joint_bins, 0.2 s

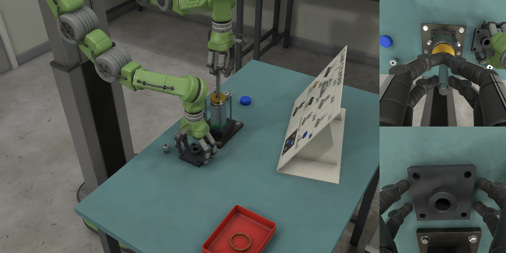R joints -5 24 12 59 141 116 -34, 581 -153 20, -1 0 -100, -100 -1 1, 88, tips 19 -51 146, 18 53 147, -18 53 146, -18 -53 147. L joints -21 25 62 25 122 145 -125, 588 5 258, 1 0 -100, 3 -100 0, 0, tips 18 5 145, 18 -4 145, -18 -10 146, -18 14 146. Torso joints 831. Base. Camera 1224 -984 935, -49 62 -61, 81 59 -5

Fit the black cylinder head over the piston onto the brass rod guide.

128 128 128 128 129 127 129 148 128 128 128 128 123 128 128 122 128 128 133 128 128 124 120 136 134 120 134 0 128 128 128 128 128 128 128 128 128 128 128 128 128 128 128 128
